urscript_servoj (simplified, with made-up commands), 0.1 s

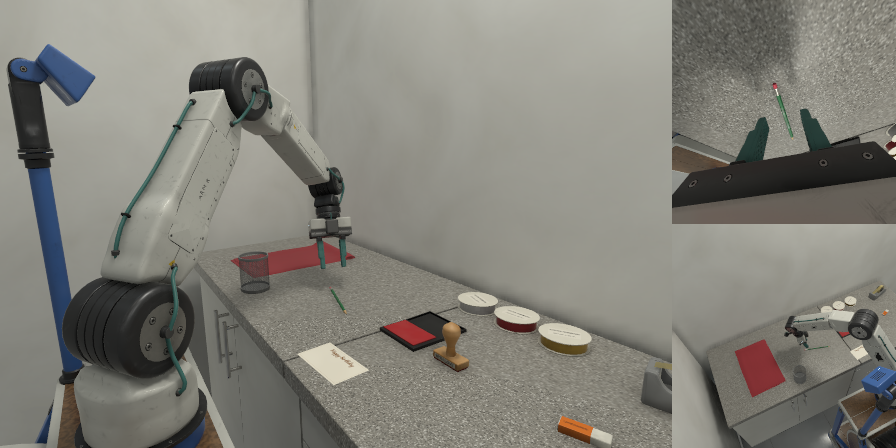R joints -35 32 93 -13 72 -31, 735 264 77, -11 -33 -94, 95 -31 0, 45. Camera 222 -655 402, 49 85 -20, 86 -50 -3
servoj([-0.6108, 0.5510, 1.6170, -0.2185, 1.2635, -0.5463])
rq_move(151)

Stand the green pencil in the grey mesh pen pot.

servoj([-0.6111, 0.5601, 1.6372, -0.2231, 1.2337, -0.5468])
